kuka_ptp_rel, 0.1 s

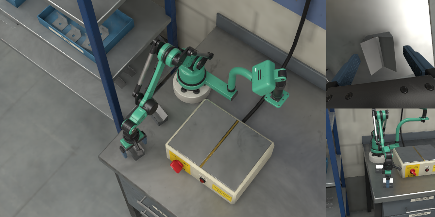R joints 0 35 141 0 90 104, 340 0 34, 0 0 -100, 97 -24 0, 76. Camera 815 643 1828, -33 -33 -89, -63 78 -6

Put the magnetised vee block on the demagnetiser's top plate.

PTP_REL {A1 0.29, A2 -5.32, A3 -2.01, A4 0.00, A5 0.00, A6 -0.29}
GRIP(76.0)
